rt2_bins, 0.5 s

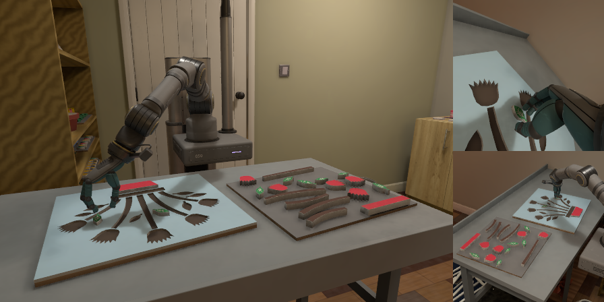R 544 -361 52, 0 0 -100, 12 -99 0, 24, tips 12 21 105, 17 58 106, 4 58 106. Base. Camera 1215 -286 329, -92 31 -24, 33 94 -2

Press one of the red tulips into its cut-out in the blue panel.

0 128 128 129 128 128 128 181 128 128 128 128 128 127 128 128 128 128 128 128
